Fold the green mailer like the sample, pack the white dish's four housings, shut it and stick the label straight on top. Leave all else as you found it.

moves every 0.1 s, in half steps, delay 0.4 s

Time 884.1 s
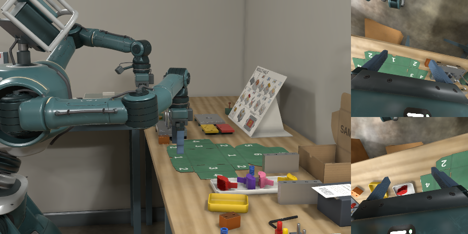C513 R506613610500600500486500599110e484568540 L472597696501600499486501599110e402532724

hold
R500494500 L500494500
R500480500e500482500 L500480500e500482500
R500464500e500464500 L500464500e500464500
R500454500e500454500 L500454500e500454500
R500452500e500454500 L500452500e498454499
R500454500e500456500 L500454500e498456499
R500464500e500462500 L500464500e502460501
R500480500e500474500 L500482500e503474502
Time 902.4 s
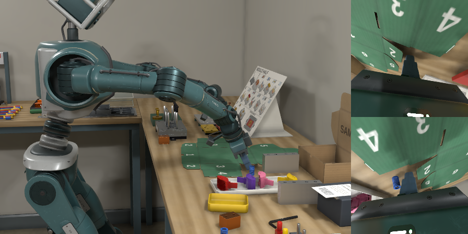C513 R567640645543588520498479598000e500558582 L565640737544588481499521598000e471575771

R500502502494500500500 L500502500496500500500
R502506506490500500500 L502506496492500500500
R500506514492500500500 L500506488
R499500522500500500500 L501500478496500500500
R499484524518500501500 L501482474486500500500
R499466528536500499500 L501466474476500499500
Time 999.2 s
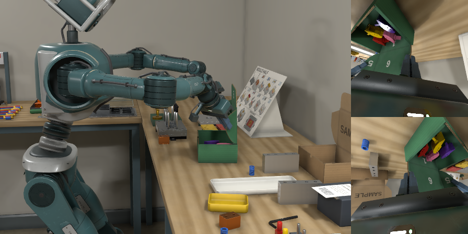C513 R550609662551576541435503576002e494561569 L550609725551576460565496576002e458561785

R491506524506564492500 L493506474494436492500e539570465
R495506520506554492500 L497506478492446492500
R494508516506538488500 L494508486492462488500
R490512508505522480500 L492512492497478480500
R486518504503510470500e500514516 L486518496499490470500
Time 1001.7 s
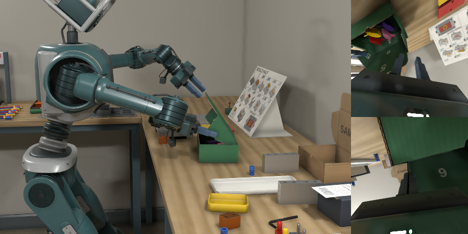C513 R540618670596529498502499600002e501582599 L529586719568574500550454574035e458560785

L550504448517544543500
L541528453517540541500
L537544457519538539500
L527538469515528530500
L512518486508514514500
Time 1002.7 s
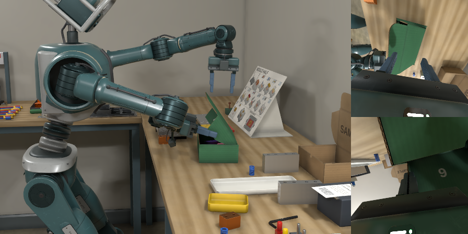C513 R540618670596529498502498600002e501582599 L546584698495600500600505499064e488546740

hold
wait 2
L478518501
L458536503
L458548503498500500500e488524550
L470554501e493524534
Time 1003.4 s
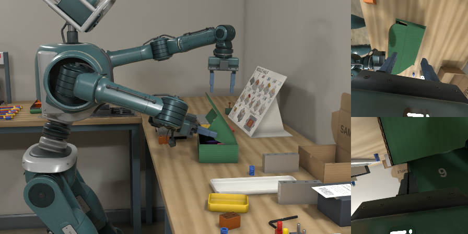C513 R540618670596529498502499600002e501582599 L546584699496600500600504499064e488546740

L484564500500500500500e495526522
L500564500500500496500e500532512
L516556500500500494500e502524502
L524544501500500494497e504520494
L526532501500500492500e504514494
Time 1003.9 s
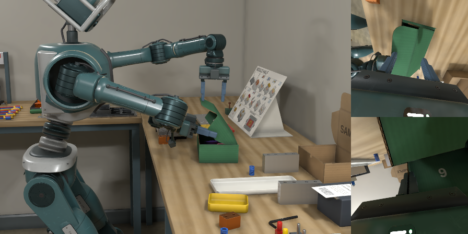C513 R540618670596528498502499600002e501582599 L537594699496600499600504499064e485551750

L522520499500500490487
L516510498500498488500
L510506498498498488490
L506504500498500490486
R494502504502498500520 L502502500500500494490
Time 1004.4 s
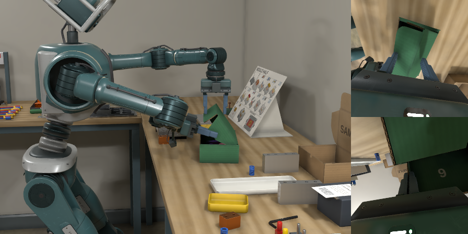C513 R541618669596529497504500600002e501582600 L541605699500600500600500498057e485556751

R482504503 L500500500500500496490
R468506503
R460510503502500500500e498510510
R462512495e498508504 L500502500
R477506459e495500466 L498506500500498496500
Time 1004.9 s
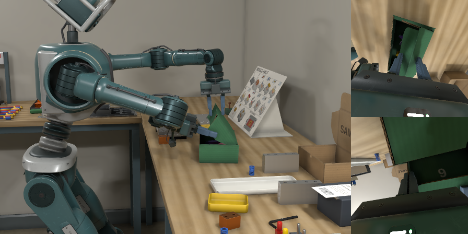C513 R540618670596529497503500600006e501582600 L542606699508600500600492499032e485557753

R498500420502500502514e490488420 L492510500500498488500
R529492397516500506500e480470377 L484520502501500478500
R556486388532500511500e461460353 L478528501501500470500
R566482386540502513500e443454350 L476534501501500466500
R566484384540504513500e426458362 L476540501501500462503
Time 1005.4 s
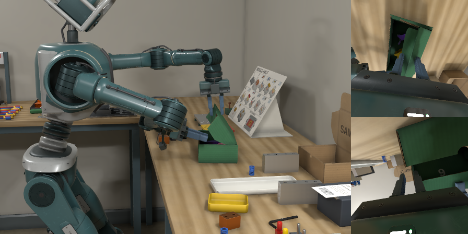C513 R531620664596529498503498600026e500584599 L542606699511599499599489499029e484557754

R566484384540504513500e418460383 L478542501499500464500
R566484384540504513500e413462399 L482542501499500468505
R564484384540506513500e415468417 L488538502499500474500
R564484384542506511500e420476435 L490532500500500484506
R562486386542506509500e431480452 L490524500500500506500
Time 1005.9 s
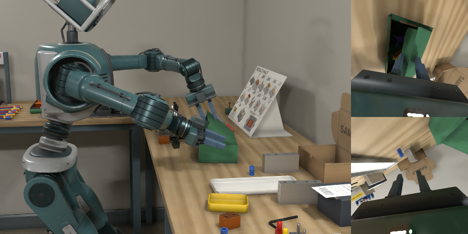C513 R546616634592538506506469595036e488574562 L536613699542591500591458499033e478560765

R562486384542506509500e443482464 L488514500499500528512
R562486384544506505500e459488477 L478502501501500544500
R562486384546508501500e472494485 L468494501500500552510
R558490384546512499500 L470496499500500550500
R558490384546514495500 L478502497501500544500
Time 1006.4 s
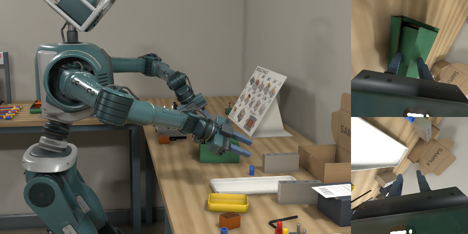C513 R562612605589543516515440578036e467566542 L533620699554584500584446499043e475565769

R558492382546516493500 L486510500499500536500
R556494382546518491500 L492516500499500526500
R556490380546518491500 L496512500502500514500
R552492388544516493500 L498506500502500506503
R534492429528510497500 L498504500500500502500
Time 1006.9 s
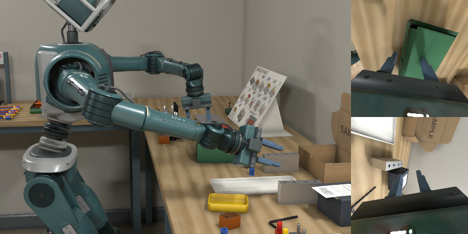C513 R579609570591534525522411540036e460566538 L526619699511599500599489499062e479563764

R513498476
hold
hold
hold
hold
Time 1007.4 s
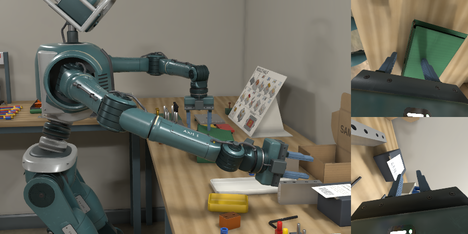C513 R591607545595521523520402505036e468570543 L525621699501600499600499499065e480564761

R496534500 L498516502
R494568502 L498528502
R504580504 L498532502
R518568505 L500528502
R534544509 L502520502
R544522511500500500488 L502504500
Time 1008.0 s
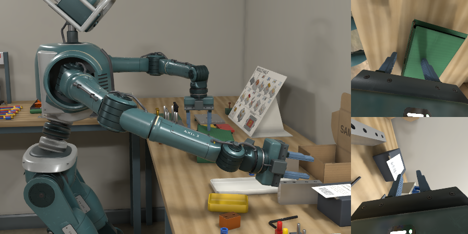C513 R591609545595521522520402505036e469572544 L525622699502600499600498499065e480564761

R544506511 L502470500
R536502507500502500464 L504438502500494500460
R520498503 L510444512500470500460e498468506
L517470525498446500460
R502500500500500500500 L525488531498432498467
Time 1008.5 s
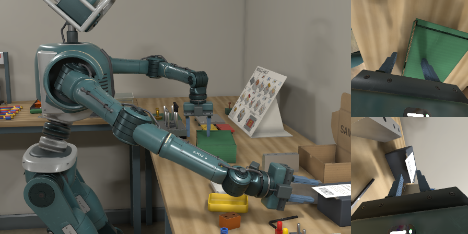C513 R596624546595521523520402505036e479582554 L525627699502600499600498499065e480567761

R502500502 L525490531498430498500
R500498502 L525490529498432500500
R500488502 L525490529498432500500
R496466500 L525488529498430498500
R488446498 L525488531498430498500e496490508
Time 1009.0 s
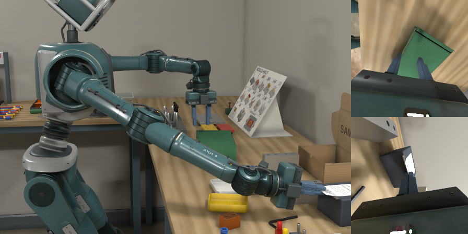C513 R601623547595520522520402505000e485583562 L528616703502600499595498533037e479562763

R472434493 L523488531498430498500e498488506
R460430499500498500500 L523490529498432498500e498492506
R457452539500486502500 L525488529498432498500
R457482585500474502500 L523490529498436498500
R459498609500470502500 L515494518498460500500
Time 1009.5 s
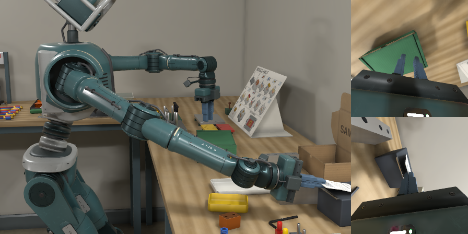C513 R601617547595521522520402505000e481578555 L535613711504600499555499583022e478561764

R459500611500470502500 L506500506500486500500
R459500611500470502500
R457500609500470502500
R457500609500468502500
R459500609500468500500
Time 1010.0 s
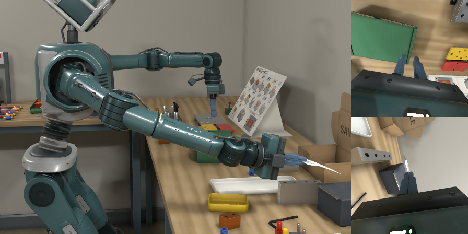C513 R590607561591522535520402508000e469569543 L541611719505600499502500600022e478560765

R459500609500470500500
R457500609500470500500
R457500609502470500500
R459500607502470500500
R459502607500470500500
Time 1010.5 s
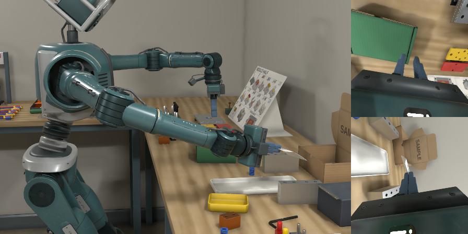C513 R578607591577523559518403514000e467567542 L541611718505600500502500600022e478560765

R459500609500470500500
R459500609502470500500
R457500609502470500500
R457502607500470498500
R459500607500472498500
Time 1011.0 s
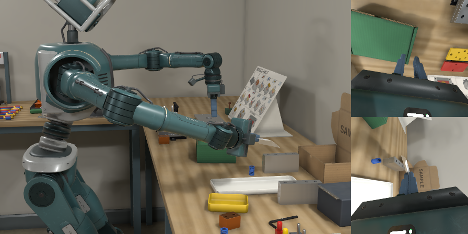C513 R567607620558523578514403518000e472567545 L541611718505600500502500600022e478560765

R459500609502470500500
R457500609502470500500
R459502607500472498500
R459504607500472498500
R457504607500470498500
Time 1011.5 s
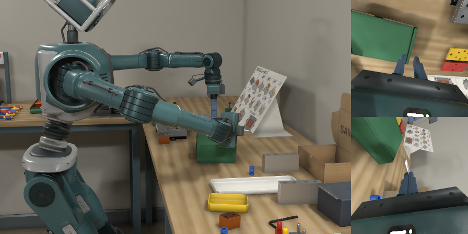C513 R555607650535522591508402520000e483568554 L541611718505600500502500600022e478560765

R459506599500472500500
R476504561500484500500
R491502522
R500500500500500500500
hold
